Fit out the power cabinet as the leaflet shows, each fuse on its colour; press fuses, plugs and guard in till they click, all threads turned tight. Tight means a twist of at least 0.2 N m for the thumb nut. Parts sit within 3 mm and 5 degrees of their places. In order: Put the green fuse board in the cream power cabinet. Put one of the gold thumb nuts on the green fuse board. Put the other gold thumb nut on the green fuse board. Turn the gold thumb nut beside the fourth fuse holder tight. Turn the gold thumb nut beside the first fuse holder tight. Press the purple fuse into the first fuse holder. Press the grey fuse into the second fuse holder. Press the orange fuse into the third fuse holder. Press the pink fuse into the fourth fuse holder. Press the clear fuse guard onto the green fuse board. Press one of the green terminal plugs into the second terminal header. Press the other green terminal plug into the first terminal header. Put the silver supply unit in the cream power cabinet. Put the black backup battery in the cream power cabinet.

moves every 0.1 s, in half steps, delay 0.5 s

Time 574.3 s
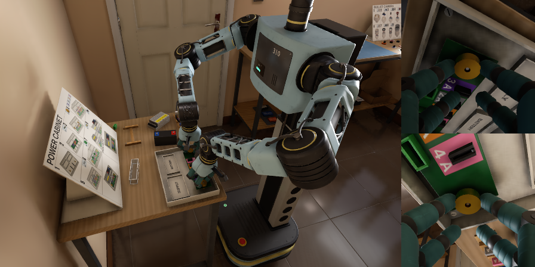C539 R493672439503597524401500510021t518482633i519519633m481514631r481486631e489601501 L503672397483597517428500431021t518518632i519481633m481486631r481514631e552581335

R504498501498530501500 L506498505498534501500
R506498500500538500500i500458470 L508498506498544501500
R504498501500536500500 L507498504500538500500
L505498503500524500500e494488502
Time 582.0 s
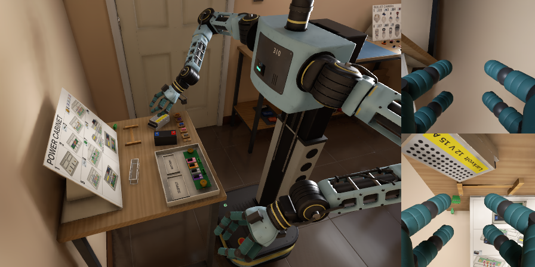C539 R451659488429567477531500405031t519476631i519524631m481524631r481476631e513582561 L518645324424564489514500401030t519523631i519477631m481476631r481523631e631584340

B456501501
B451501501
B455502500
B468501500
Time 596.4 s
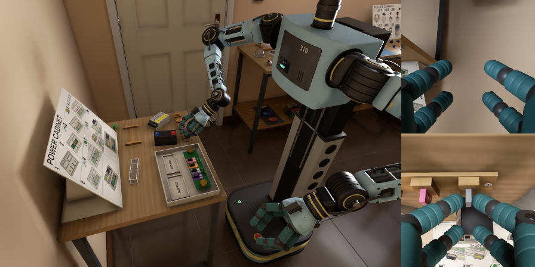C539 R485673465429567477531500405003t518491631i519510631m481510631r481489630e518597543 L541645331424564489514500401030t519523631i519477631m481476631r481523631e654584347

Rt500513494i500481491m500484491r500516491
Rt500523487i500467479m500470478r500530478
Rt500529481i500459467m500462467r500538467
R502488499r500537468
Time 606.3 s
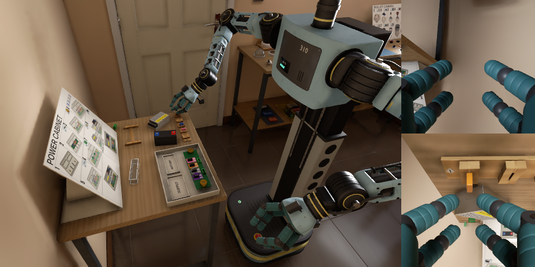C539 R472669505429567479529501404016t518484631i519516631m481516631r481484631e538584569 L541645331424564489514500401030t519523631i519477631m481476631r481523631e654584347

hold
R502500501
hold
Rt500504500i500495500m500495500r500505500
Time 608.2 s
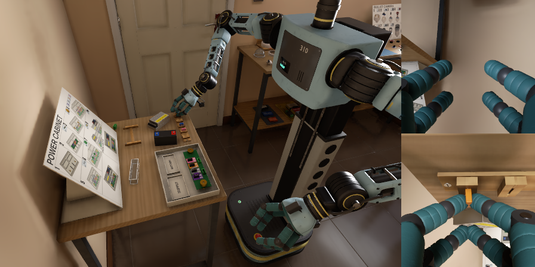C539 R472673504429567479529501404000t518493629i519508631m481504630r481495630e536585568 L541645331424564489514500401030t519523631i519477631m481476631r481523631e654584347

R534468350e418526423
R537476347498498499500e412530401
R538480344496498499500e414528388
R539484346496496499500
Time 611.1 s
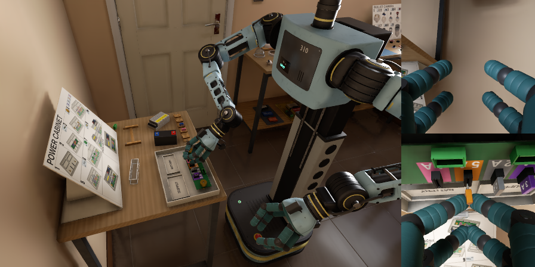C539 R492667417432566470535493406000t518493629i519508631m481504630r481495630e513604504 L541645331424564489514500401030t519523631i519477631m481476631r481523631e654583347

R501512504
hold
hold
hold
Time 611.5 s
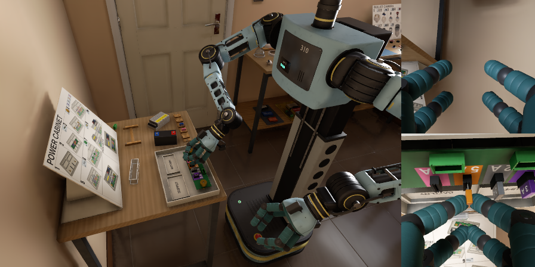C539 R492668417431566470535493406000t518494629i519508631m481504630r481495630e514604504 L542645331424564489514500401030t519523631i519477631m481476631r481523631e654583347

hold
R499510504
R499514502t501523486i500458462
R499516502
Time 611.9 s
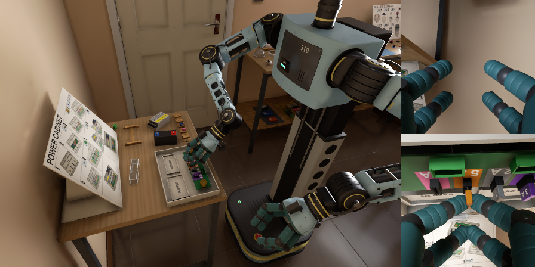C539 R492668417432566470535493407000t518493629i519508631m481504630r481495630e514605504 L542645331424564489514500401030t519523631i519477631m481476631r481523631e654583347

R499520502
hold
R499508504
R499504504t501526483i500460466
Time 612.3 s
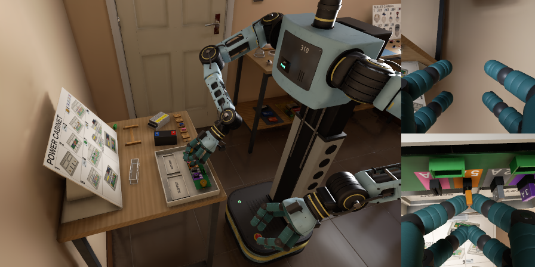C539 R492668417432566470535493407000t518493629i519508631m481504630r481495630e514605503 L542645331424564489514500401030t519523631i519477631m481476631r481523631e654583347

R499500504
hold
R499500504
hold
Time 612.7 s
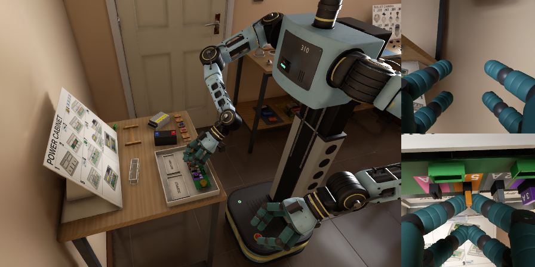C539 R492669417432566470535493407000t518493629i519508631m481504630r481495630e514605503 L542645331424564489514500401030t519523631i519477631m481476631r481523631e654583347

R501500502
hold
hold
Rt500514493i500476487m500478487r500522487
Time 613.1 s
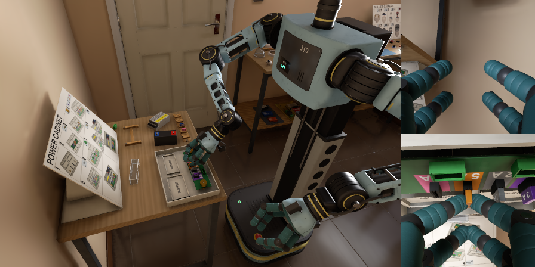C539 R492669417432567470535493407000t519493629i519508631m481504630r481495630e514605504 L541645331424564489514500401030t519523631i519477631m481476631r481523631e654583347

R501498504t500501500i500501500m500499500r500499500
R501496504t500498500i500502500m500502500r500498500
R499496502t500496500i500503500m500504500r500496500
R499494502t500493500i500505499m500508500r500493500
R501494502t500492501i500506499m500508500r500493500
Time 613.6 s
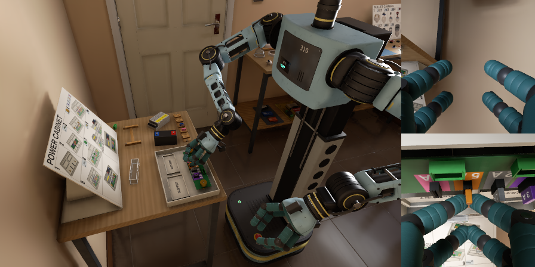C539 R492669417432566470535493406000t519493629i519508631m481504630r481495630e514605503 L541645331424564489514500401030t519523631i519477631m481476631r481523631e654583347

R502492501t500496501i500504499
R501488504i500502500m500504500r500497500
R500468508
R497450524500502500500e484470522
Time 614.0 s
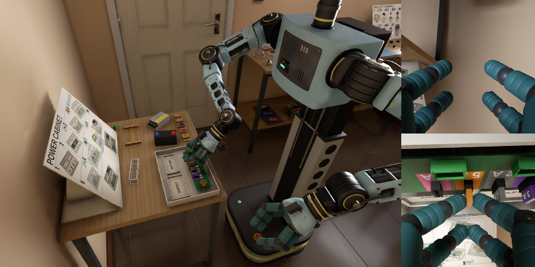C539 R492669417432567470535493406006t519490630i519512632m481508631r481491631e514605504 L541645331424564489514500401030t519523631i519477631m481476631r481523631e654583347

R490446562502502501500
R481456604504504501500
R475474637r500499500
R473490652504504501500e505464634
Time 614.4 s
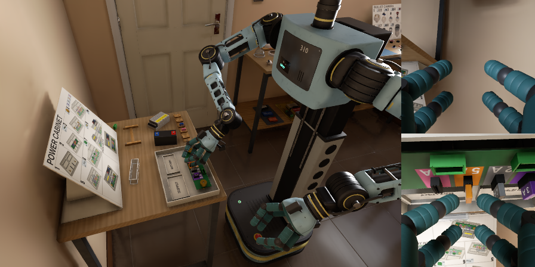C539 R492667417432566470535493406016t519484631i519516631m481515631r481485631e513604504 L541645331424564489514500401030t519523631i519477631m481476631r481523631e655583347

R474500654505504503500
R475508652
R476514647504504501500
R477520639504504501500
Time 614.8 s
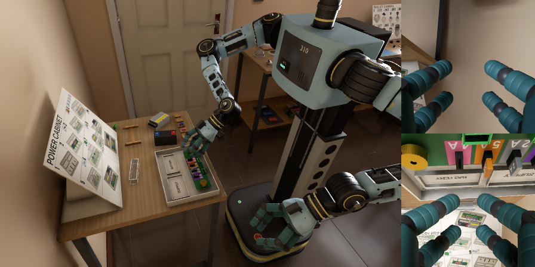C539 R490659428431567472534495406016t519485631i519517631m481516631r481485631e511598518 L541645331424564489514500401030t519523631i519477631m481476631r481523631e655583347

R481532615504504501500e543480581
R487540588504502501500
R490542551
R497538524
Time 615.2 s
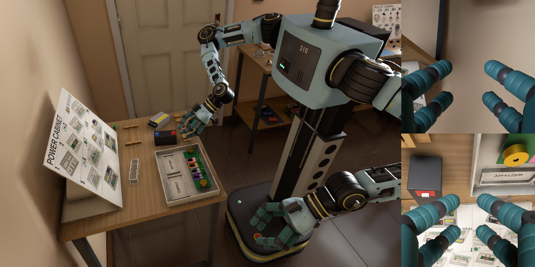C539 R484659457430567474532497405016t519485631i519517631m481516631r481484631e515592541 L541645331424564489514500401030t519523631i519477631m481476631r481523631e655584347

R500524508
hold
hold
hold
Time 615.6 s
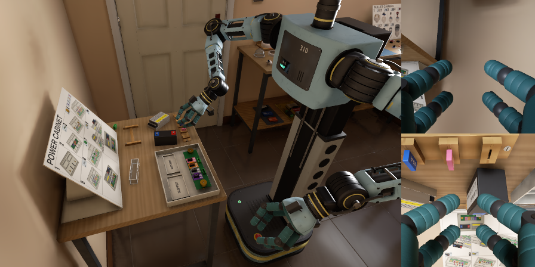C539 R481664473430567476531499405016t519485631i519517631m481516631r481484631e522590553 L541645331424564489514500401030t519523631i519477631m481476631r481523631e654584347

R502502499501502502500
R502506499501504502500
R502512499501504502500
R502516501
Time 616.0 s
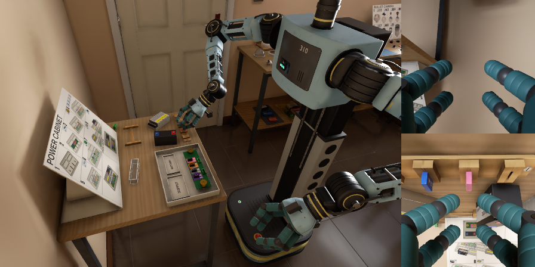C539 R481668475430567477531500405016t519485631i519517631m481516631r481484631e522591553 L541645331424564489514500401030t519523631i519477631m481476631r481523631e654584347

R502518501
R502518501
R501512502
hold
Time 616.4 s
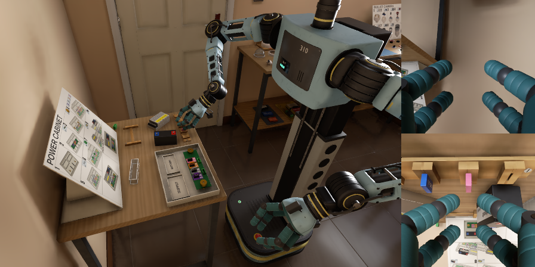C539 R481669475429567478529500404016t519485631i519517631m481516631r481484631e521592551 L541645331424564489514500401030t519523631i519477631m481476631r481523631e654584347

hold
R502500501
hold
hold
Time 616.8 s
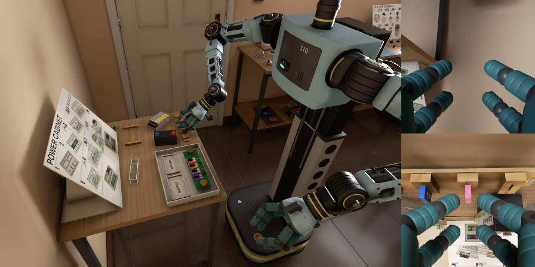C539 R481672475428567479529500404016t519485631i519517631m481516631r481484631e521594550 L541645331424564489514500401030t519523631i519477631m481476631r481523631e654584347

hold
hold
R502500499
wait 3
Rt500504500i500495500m500496500r500504500
hold
Rt500504500i500495500m500496500r500504500
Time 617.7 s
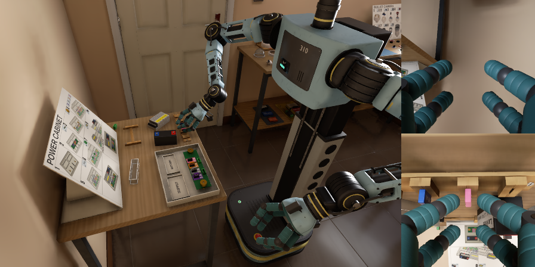C539 R481673474429567479529500404016t519485631i519517631m481516631r481484631e521594550 L541645331424564489514500401030t519523631i519477631m481476631r481523631e654584347

Rt500504500i500495500m500496500r500504500
Rt500504500i500495500m500496500r500504500
Rt500504500i500495500m500496500r500504500
Rt500499500i500500499m500496500r500504500
Ri500500499m500496500r500504500
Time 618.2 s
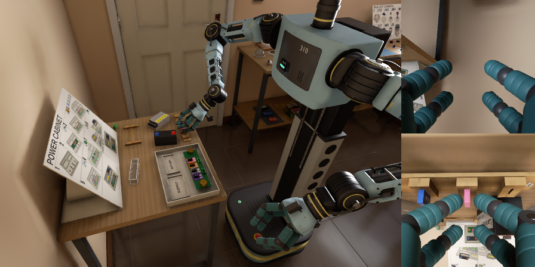C539 R481673474429567479529500404008t519488631i519512631m481513631r481487631e521594550 L541645331424564489514500401030t519523631i519477631m481476631r481523631e654584347

Rm500496500r500504500
Rt500512495i500482492m500485492r500515492
Rt500523488i500467480m500471480r500529480
Rt500529481i500459467m500462467r500538467
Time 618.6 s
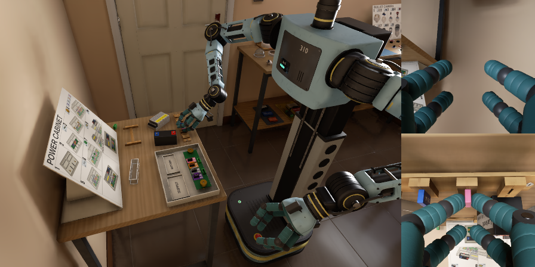C539 R481673474429567479529500404004t519490631i519510631m481508631r481492631e521594550 L541645331424564489514500401030t519523631i519477631m481476631r481523631e654584347

R501496502r500537468
R502478499t500527482r500536469
R504458493
R509444460498498499500
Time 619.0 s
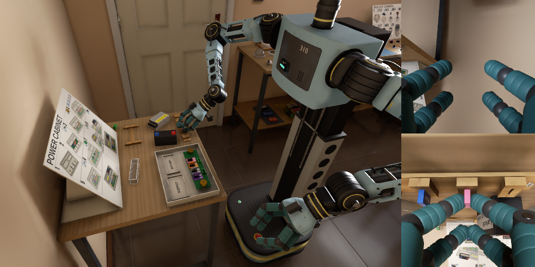C539 R481673474429567479529500404000t519492630i519508630m481505630r481495630e521594550 L541645331424564489514500401030t519523631i519477631m481476631r481523631e654584347

R513442425496496499500e469490459
R519450390494496500500
R522460372496496499500
R525472363496496499500
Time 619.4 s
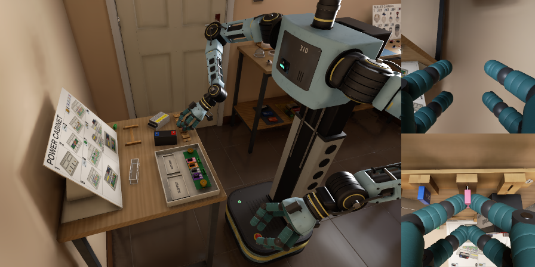C539 R482670474429567479529500404000t519493630i519507630m481504630r481495630e521593551 L541645331424564489514500401030t519523631i519477631m481476631r481523631e654584347

R526478360496496499500e465522379
R526488367495496497500e476522380
R523496378495496497500e487520389
R520512402495496497500e499524413
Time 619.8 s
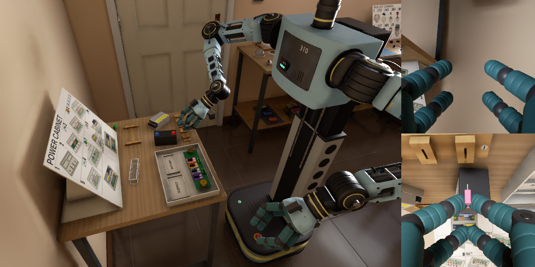C539 R484661458429567476531498405000t519493630i519507630m481504630r481495630e515593541 L541645331424564489514500401030t519523631i519477631m481476631r481523631e654584347

R516526428496496499500e505524434
R509534460496496499500
R505532484
R502522499
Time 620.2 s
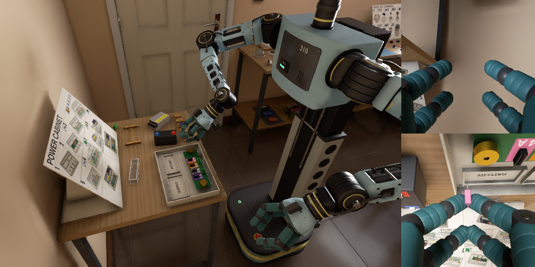C539 R488659434431567473533495406000t519493630i519507630m481504630r481495630e510597520 L541645331424564489514500401030t519523631i519477631m481476631r481523631e655584347

hold
hold
hold
hold
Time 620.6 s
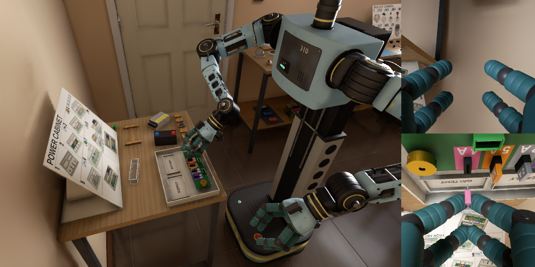C539 R490664424432567470534493406000t519493630i519507630m481504630r481495630e512601511 L541645331424564489514500401030t519523631i519477631m481476631r481523631e655584347

R501502502
R499506502
R499508502
R501510502
R501508502
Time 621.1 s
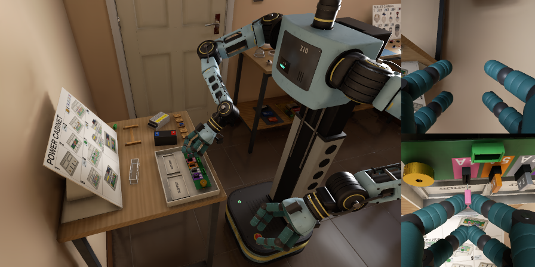C539 R490665424432567470535493406000t519493630i519507630m481504630r481495630e512602511 L541645331424564489514500401030t519523631i519477631m481476631r481523631e655584347

R501510502
R501508502
R501512502
R501512502
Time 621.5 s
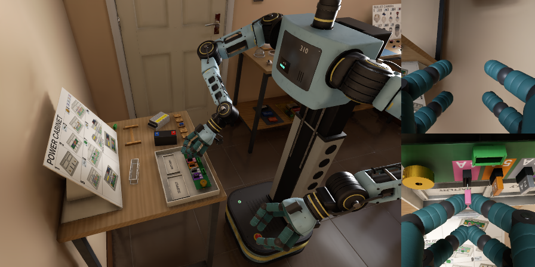C539 R490666424432567470535493406000t519493630i519507630m481504630r481495630e512602511 L541645331424564489514500401030t519523631i519477631m481476631r481523631e655584347

R499514502
Rt500526484
hold
hold
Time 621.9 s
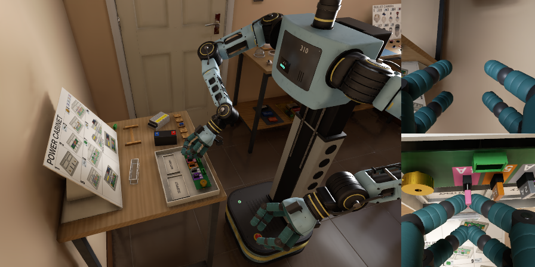C539 R490668424432567470535493406000t518493629i519507630m481504630r481495630e512603510 L542645331424564489514500401030t519523631i519477631m481476631r481523631e654584347

R499510502
R499512502
R499516502
R499520502
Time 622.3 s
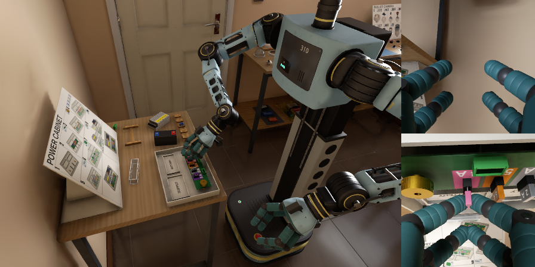C539 R490668424432567470535493406000t518493629i519507630m481504630r481495630e513603510 L542645331424564489514500401030t519523631i519477631m481476631r481523631e654584347

R499520502
R499514502
R499508502t501526483
R499504502
